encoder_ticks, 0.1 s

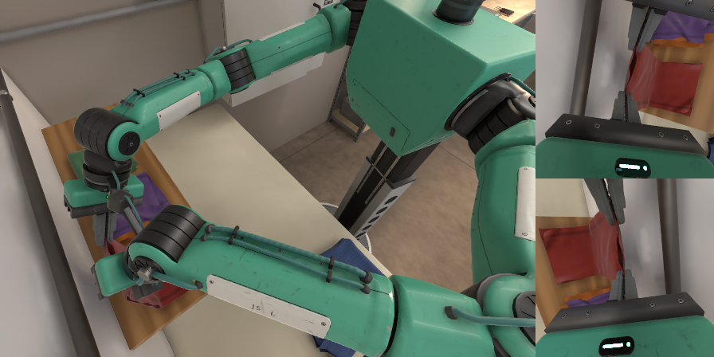R joints 79 -1 -59 48 58 -70 -67, 843 72 1301, 43 35 -83, 83 22 52, 3. L joints 96 33 -99 77 79 -51 -32, 819 169 1306, 56 -23 -80, -83 -22 -52, 3. Torso joints 908. Base. Camera 657 366 1776, -28 -51 -81, -91 41 5
2943,2041,1374,2591,2713,1251,1289,3,3141,2428,923,2929,2952,1463,1690,3,908,0,0,2048

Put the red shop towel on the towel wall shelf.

2943,2041,1373,2591,2713,1250,1289,3,3141,2428,923,2930,2952,1463,1690,3,908,0,0,2048
